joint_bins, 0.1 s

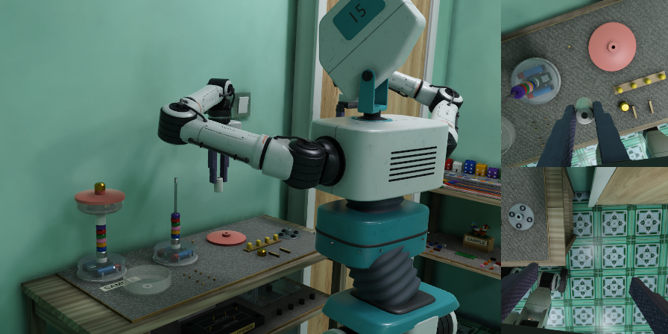R joints 122 59 -93 98 -69 111 -137, 420 -320 316, 0 0 -100, 0 -100 0, 128. L joints 106 40 -88 95 -76 101 -124, 469 188 241, 0 -1 -100, 0 -100 1, 25. Torso joints 364. Base. Camera -855 1059 621, 78 -58 -21, -59 -81 3

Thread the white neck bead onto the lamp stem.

128 128 128 128 128 128 128 255 132 132 130 118 128 135 115 0 128 128 128 128
